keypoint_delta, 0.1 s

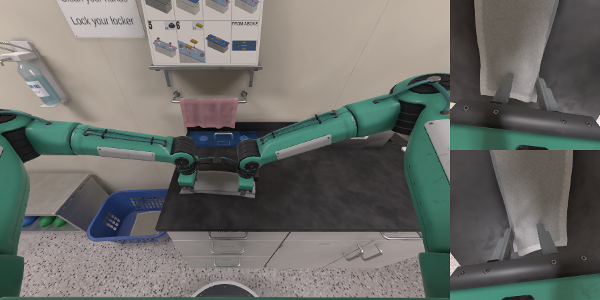R 71 508 351, 0 99 15, 8 -15 99, 41. L -127 507 364, 0 99 14, -8 14 -99, 41. Base. Head 0 41. Camera 538, 0 66 75, 100 0 0

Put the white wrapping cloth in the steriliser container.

R500505500500501500500501500 L499505500 B500500500
